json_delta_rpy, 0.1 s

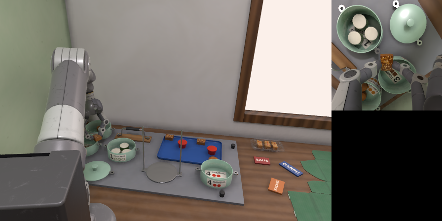R 732 42 112, -16 -11 -98, -55 83 0, 23, tips 0 -24 176, 30 120 161, 0 22 178, -30 120 161. Base. Camera -344 -183 777, 89 -9 -45, -9 -100 1

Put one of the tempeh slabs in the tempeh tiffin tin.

{"arm": {"position": {"x": 2.3, "y": 12.8, "z": -3.6}, "rotation": {"roll": -0.3, "pitch": 0.0, "yaw": 1.4}, "grip": 0.05}}
